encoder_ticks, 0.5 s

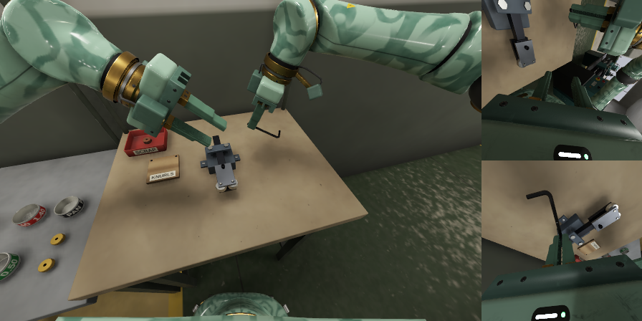R joints 116 25 -92 90 -96 91 -38, 529 -30 136, 0 32 -95, -97 23 8, 4. L joints 96 50 -63 124 -88 74 -126, 414 54 201, 0 -76 -65, 0 -65 76, 40. Torso joints 240. Base. Camera 186 1 390, 65 0 -76, 0 -100 0
3372,2331,997,3074,952,3085,1613,4,3142,2615,1336,3459,1047,2890,611,40,240,0,0,2048

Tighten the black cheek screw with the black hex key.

3292,2415,1128,3245,955,2996,2280,0,3143,2615,1337,3460,1047,2891,612,40,240,0,0,2048
